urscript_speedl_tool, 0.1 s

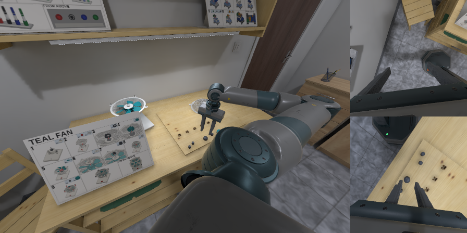R 189 520 486, 0 100 1, -80 0 60, 43. L -570 219 -339, 0 100 0, 56 0 83, 128. Base. Head -56 40. Camera 605, 0 64 77, 100 0 0

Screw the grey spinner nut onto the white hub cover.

speedl(in_tool([0.002, 0.002, 0.034, -0.04, -0.06, -0.22]), a=5) # right
rq_move(170) # right
speedl(in_tool([0.000, 0.000, 0.000, 0.00, 0.00, 0.00]), a=5) # left
rq_move(0) # left
set_base([0.000, 0.000, 0.00])
set_head([0.00, 0.00])
